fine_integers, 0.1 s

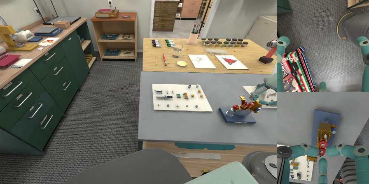R 275 -669 143, 8 13 -99, -76 65 2, 19, tips 0 -17 133, 15 8 132, -15 9 132. L 336 443 398, 0 0 -100, 0 -100 0, 142, tips 0 82 147, 71 -41 147, -71 -41 147. Base. Head -18 45. Camera 100 -26 565, 67 -22 -71, -31 -95 0
27525,-66862,14257,-12552,27308,1320,1861,0,-1717,13257,1514,829,13238,-1508,886,13240,33563,44262,39769,-31415,-16,24,14210,0,8201,14657,7110,-4103,14653,-7108,-4107,14652,0,0,0,-3155,7860

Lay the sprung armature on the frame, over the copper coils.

27540,-66848,14506,-12618,27287,1345,1867,0,-1728,13261,1549,857,13236,-1488,871,13232,33567,44234,39785,-31425,-17,10,14210,0,8201,14657,7110,-4103,14653,-7108,-4107,14652,12,8,3,-3137,7856
